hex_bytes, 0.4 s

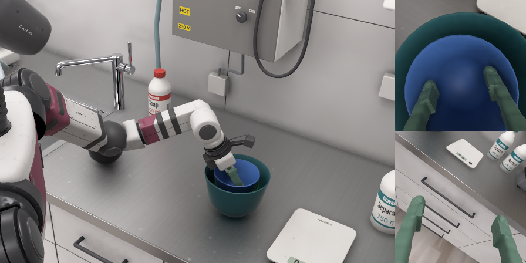R 188 809 494, 31 50 81, 95 -23 -22, 100. L 137 851 1083, 44 89 13, 28 0 -96, 70. Camera 1901, 2 54 84, 100 -4 0

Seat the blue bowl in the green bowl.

8008008008008008000007D0812861800800800473
